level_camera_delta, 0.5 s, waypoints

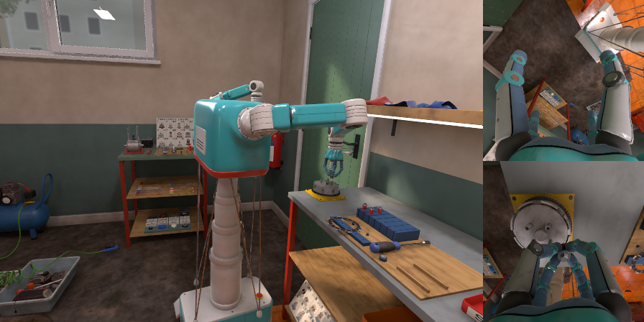R 450 354 1197, 0 100 0, -54 0 -84, 12, tips 0 -12 122, 13 0 122, 0 13 122, -12 0 122. L 89 152 1601, 0 100 0, 36 0 -93, 126, tips 0 73 123, 73 0 123, 0 -73 123, -73 0 123. Base. Camera 482, 1 24 97, 100 -3 0

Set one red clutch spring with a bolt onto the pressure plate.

R472512558500500500488t500504498i493500497m500493497r506500497 L500500500500500500500 B500500499
